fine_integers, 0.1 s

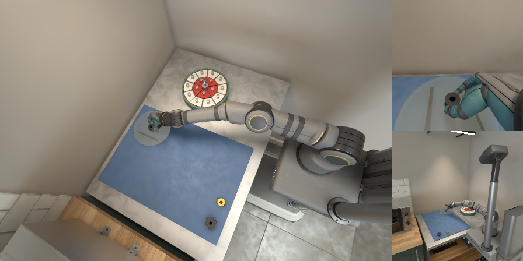R 767 134 35, 34 48 -81, 82 -57 1, 15, tips 14 19 105, 13 57 106, 6 37 59. Base. Camera 342 320 855, 24 -28 -93, -90 -43 -10
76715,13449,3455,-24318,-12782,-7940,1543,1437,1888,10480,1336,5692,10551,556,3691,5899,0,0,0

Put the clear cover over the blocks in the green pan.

76676,13304,5078,-24327,-12788,-7940,43,1409,3268,10194,1414,4404,10242,555,3691,5666,2,3,-1
